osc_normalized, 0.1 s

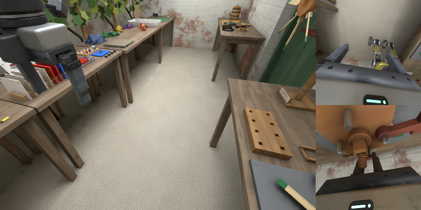R 329 -500 139, 4 -62 -78, 100 7 0, 22. L 277 294 376, 0 0 -100, 0 -100 0, 110. Base. Camera 120 29 536, 73 26 -63, 34 -94 0

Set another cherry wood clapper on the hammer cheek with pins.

[-0.001, 0.020, 0.023, 0.000, 0.000, 0.000, 0.60, 0.000, 0.000, 0.000, 0.000, 0.000, 0.000, -1.00, 0.000, 0.000, 0.000]
